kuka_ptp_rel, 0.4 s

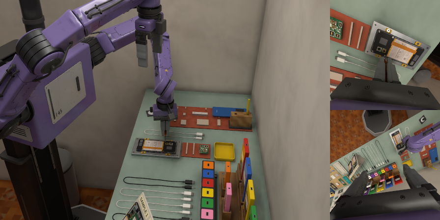R joints 143 -2 76 58 93 134 -168, 419 60 493, 0 0 -100, 0 100 0, 94. L joints 120 59 42 127 -69 -76 -160, 393 236 72, 0 0 -100, -89 -46 0, 7. Torso joints 749. Base. Camera 837 -819 955, -32 76 -56, 92 39 0

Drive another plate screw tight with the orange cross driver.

R: PTP_REL {A1 0.08, A2 0.14, A3 0.11, A4 0.25, A5 0.04, A6 -0.07, A7 0.19}
L: PTP_REL {A1 2.02, A2 0.39, A3 -1.22, A4 0.52, A5 0.91, A6 0.34, A7 10.58}
L: GRIP(0.0)
